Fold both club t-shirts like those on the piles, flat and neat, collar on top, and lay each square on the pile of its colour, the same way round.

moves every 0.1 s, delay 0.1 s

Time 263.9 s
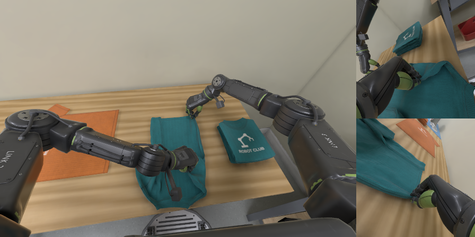C549 R517637370499600500400499499000t515538625i522552626m504550627r487547622l472549609e580573312 L508636302508600505415509449000t515461625i523451625m503453626r487453622l472451609e411570300 E495550

R499495499 L498497499500501499500
hold
hold
hold
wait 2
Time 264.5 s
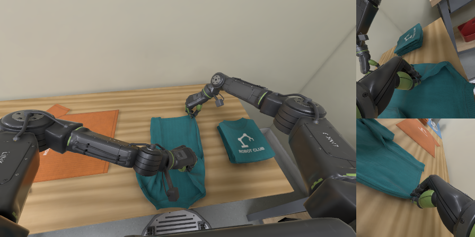C549 R516635370500600500400500499000t515538625i522552626m504550627r487547622l472549609e580571312 L507635302509599505414510450000t515461625i523451625m503453626r487453622l472451609e409570299 E495550

R499498499
hold
R499499499
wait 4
R498497499501500499500 L498498498501500499500
R496495498501500497500 L496497498501500498500
R493493498500500495500 L492496498502502497500
